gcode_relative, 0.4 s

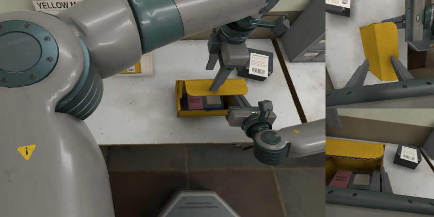R 668 -57 98, 87 -1 -49, -3 -100 -3, 2. L 666 56 208, 0 1 -100, -100 -3 0, 69. Base. Camera 383 211 636, 38 1 -92, -1 -100 -1

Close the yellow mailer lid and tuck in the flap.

T1 G91 G1 X0.0 Y0.0 Z0.0 A0.0 B0.0 C0.0 S0.3
T2 G91 G1 X-1.0 Y0.3 Z-14.2 A0.1 B-0.3 C-0.1 S67.9
